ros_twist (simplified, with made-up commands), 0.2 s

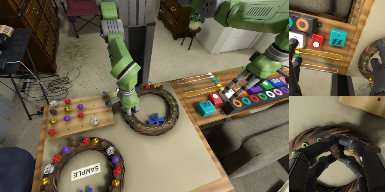R 534 -207 93, 0 0 -100, -95 -31 0, 0, tips 19 -6 146, 18 8 146, -18 7 146, -18 -6 146. L 643 227 257, 0 0 -100, 19 -98 0, 126, tips 18 74 147, 18 -74 147, -18 -74 147, -18 74 147. Base. Camera 833 -258 627, -54 22 -81, 30 95 6

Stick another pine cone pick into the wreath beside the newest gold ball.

right_twist: {linear: {x: 0.000, y: 0.001, z: -0.002}, angular: {x: 0.00, y: 0.00, z: 0.00}}
right_gripper: {position: 0.006}
right_thumb: {thumb_x: -0.002, thumb_y: -0.046, thumb_z: 0.006}
right_index: {index_x: 0.000, index_y: 0.044, index_z: 0.008}
right_middle: {middle_x: 0.000, middle_y: 0.053, middle_z: 0.010}
right_ring: {ring_x: 0.000, ring_y: -0.053, ring_z: 0.009}
left_twist: {linear: {x: 0.000, y: 0.000, z: 0.000}, angular: {x: 0.00, y: 0.00, z: 0.00}}
left_gripper: {position: 0.126}
left_thumb: {thumb_x: 0.000, thumb_y: 0.000, thumb_z: 0.000}
left_index: {index_x: 0.000, index_y: 0.000, index_z: 0.000}
left_middle: {middle_x: 0.000, middle_y: 0.000, middle_z: 0.000}
left_ring: {ring_x: 0.000, ring_y: 0.000, ring_z: 0.000}
cmd_vel: {linear: {x: 0.000, y: 0.000}, angular: {z: 0.00}}
